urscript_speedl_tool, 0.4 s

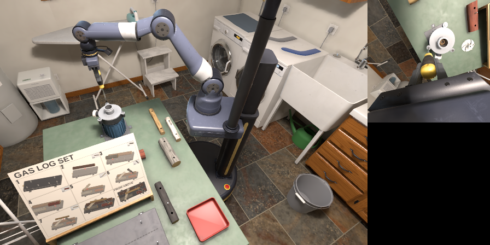R -405 589 836, 0 100 0, 33 0 -94, 31. Base. Camera 1724, 3 74 68, 100 -5 0

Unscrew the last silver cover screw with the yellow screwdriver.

speedl(in_tool([-0.002, -0.003, 0.000, -0.01, -0.01, 2.24]), a=5)
rq_move(205)
set_base([0.000, 0.000, 0.000])
